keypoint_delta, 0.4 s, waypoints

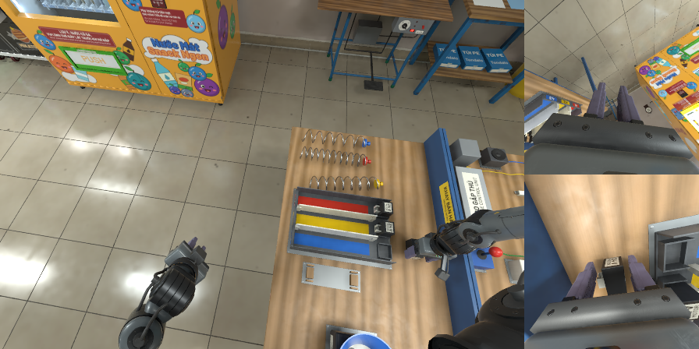R 538 899 133, -1 100 -7, -99 0 16, 58. L -184 719 130, -4 82 57, -63 -46 62, 24. Base. Camera 939, 0 90 44, 100 0 0

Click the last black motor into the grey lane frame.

R491500455515488593515488592 L500500500
